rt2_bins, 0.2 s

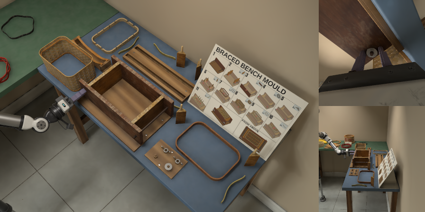R 670 279 65, 97 25 1, -12 48 -87, 38. Base. Camera 518 -620 1264, 28 46 -84, 85 -53 -1

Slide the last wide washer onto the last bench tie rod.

0 113 127 128 126 133 130 148 128 128 128
